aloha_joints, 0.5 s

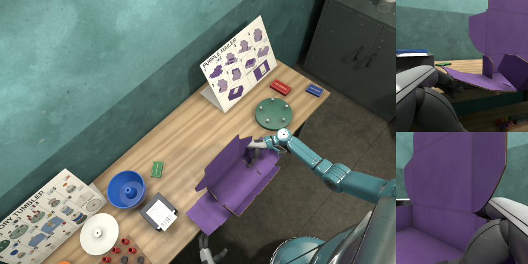R joints 43 4 3 53 81 -64 -43, 621 -85 828, -1 82 -58, 84 32 44, 68, tips 24 7 124, 21 92 126, 4 89 126. L joints -6 45 -6 104 107 -23 -24, 459 255 799, 24 -73 -64, -94 -3 -33, 89, tips 15 6 125, 21 -99 125, 4 -99 125. Torso joints 262. Base. Camera 327 288 2067, 39 -24 -89, -69 -71 -11
[-0.102, 0.794, -0.109, 1.814, 1.864, -0.406, -0.413, 0.93, 0.015, 0.006, 0.125, 0.021, -0.099, 0.125, 0.004, -0.099, 0.125, 0.752, 0.070, 0.045, 0.931, 1.411, -1.118, -0.755, 0.71, 0.024, 0.007, 0.124, 0.021, 0.092, 0.126, 0.004, 0.089, 0.126, 0.262, 0.000, 0.000, 0.000]

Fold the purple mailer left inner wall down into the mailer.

[-0.068, 0.912, -0.150, 2.066, 1.038, -0.375, 0.508, 0.93, 0.015, 0.005, 0.125, 0.021, -0.099, 0.125, 0.004, -0.099, 0.125, 0.748, 0.065, 0.048, 0.916, 1.413, -1.113, -0.779, 0.75, 0.015, 0.005, 0.124, 0.021, 0.092, 0.126, 0.004, 0.089, 0.126, 0.262, 0.000, 0.000, 0.000]
